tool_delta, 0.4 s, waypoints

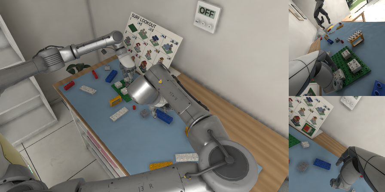R 69 640 514, 0 100 0, 79 0 61, 28, tips 14 20 134, 17 81 135, 6 47 80, -11 43 71. L -94 747 840, 0 100 -1, -64 1 77, 17, tips 15 -27 133, 16 -73 135, 7 -48 68, -11 -46 60. Base. Camera 1585, 0 73 69, 100 0 0

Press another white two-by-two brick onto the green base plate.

R500499500500500500501t500500500i500501500m500500500r500500500 L500500499500500500512t499509501i500492500m500501506r500501506 B500500500
